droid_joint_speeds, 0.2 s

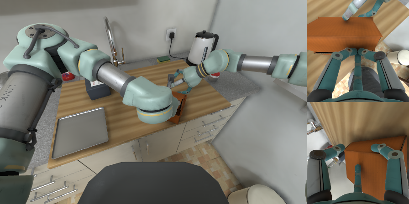R joints 100 42 -110 94 -73 43 17, 590 -101 119, 25 64 -73, -94 -4 -35, 72, tips 0 -44 146, 38 23 147, -38 22 147. L joints 103 9 -101 131 -158 101 15, 437 -61 144, 61 -24 -75, 2 -94 33, 3, tips 0 10 146, 8 -5 147, -8 -5 147. Torso joints 402. Base. Head 0 47. Camera 106 -2 526, 68 0 -73, 0 -100 0

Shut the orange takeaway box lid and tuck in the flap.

[0.08, -0.04, -0.09, 0.07, -0.16, -0.02, 0.03, 0.49, 0.000, 0.000, 0.000, 0.000, 0.000, 0.000, 0.000, 0.000, 0.000, -0.11, 0.03, 0.08, -0.23, 0.36, -0.16, -0.22, 0.97, 0.000, 0.000, 0.000, 0.000, 0.000, 0.000, 0.000, 0.000, 0.000, 0.000, 0.000, 0.000, 0.00, 0.00, 0.00]
